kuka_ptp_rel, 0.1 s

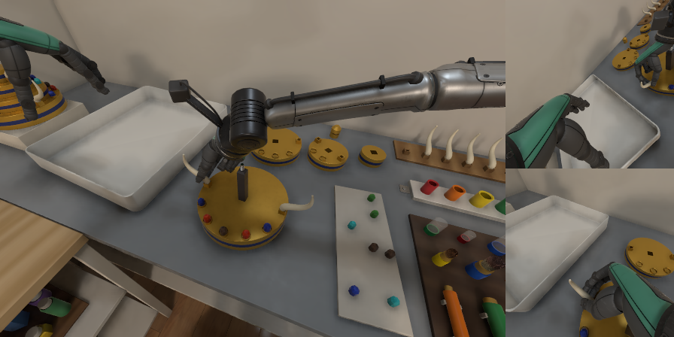R joints 120 25 -109 108 71 -52 117, 513 86 69, -15 53 -83, 95 -17 -27, 6, tips 16 35 124, 23 57 125, 6 55 123, -10 43 56, -22 42 51. L joints 124 71 -90 96 106 -72 -12, 562 303 223, 0 0 -100, -79 61 0, 96, tips 15 12 123, 21 -106 124, 4 -106 125, -13 -107 122, -28 -104 102. Torso joints 147. Base. Head -3 31. Camera 199 -4 405, 70 -4 -72, -5 -100 1

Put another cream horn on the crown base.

R: PTP_REL {A1 0.64, A2 -1.21, A3 0.29, A4 -1.03, A5 1.90, A6 -1.88, A7 -0.48}
R: GRIP(0.0)
